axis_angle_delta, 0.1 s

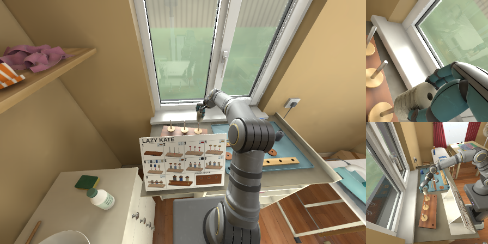R 613 4 209, 0 -1 -100, 94 34 0, 39, tips 13 13 105, 18 64 105, 3 64 105. Base. Camera 22 154 717, 72 -5 -69, -6 -100 0

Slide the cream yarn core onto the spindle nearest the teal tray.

position: -0.2 0.2 -1.4; rotation: 0.10 0.90 -0.42 0.1; gripper: 2.4; thumb: 0.1 1.4 -0.2; index: -0.1 -0.9 -0.1; middle: 0.0 -0.5 -0.1
base: 0.0 0.0 0.0
